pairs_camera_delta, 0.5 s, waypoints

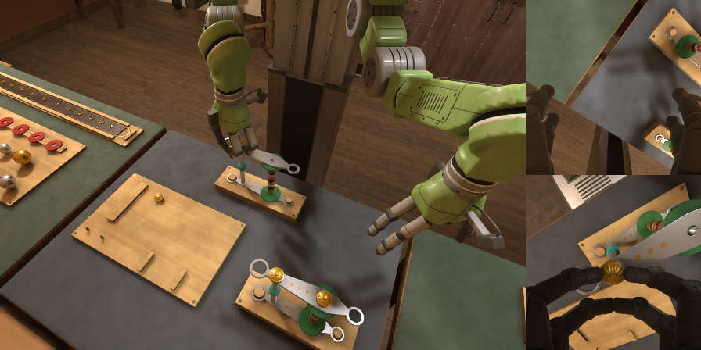R -69 -62 710, -1 64 77, 59 63 -51, 19, tips 19 -17 130, 18 18 131, -18 6 129, -18 -6 129. L 273 104 514, -1 63 77, -99 12 -11, 126, tips 18 74 147, 18 -74 147, -18 -74 147, -18 74 147. Base. Camera 1540, 1 -64 -77

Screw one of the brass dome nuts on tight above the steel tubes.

R: position x=-2 y=-14 z=+13 rotation rx=-1.0 ry=+41.2 rz=+49.9 grip=-14 thumb thumb_x=+0 thumb_y=+6 thumb_z=-3 index index_x=+0 index_y=-11 index_z=-5 middle middle_x=+0 middle_y=-8 middle_z=-5 ring ring_x=+0 ring_y=+8 ring_z=-5 | L: position x=+0 y=+0 z=+0 | base forward=+0 left=+0 turn_left=+0.0
